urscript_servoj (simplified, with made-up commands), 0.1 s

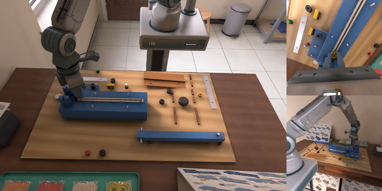R joints 46 46 16 84 -14 52 -147, 538 -348 111, 0 0 -100, 86 51 0, 16. Torso joints 531. Base. Camera 978 -125 646, -63 2 -77, 0 100 3
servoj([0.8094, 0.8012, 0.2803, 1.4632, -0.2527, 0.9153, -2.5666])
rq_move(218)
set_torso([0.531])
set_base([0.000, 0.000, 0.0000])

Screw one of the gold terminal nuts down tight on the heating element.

servoj([0.8098, 0.8065, 0.2785, 1.4692, -0.2548, 0.9042, -2.5651])
rq_move(237)
set_base([0.000, 0.000, -0.0002])
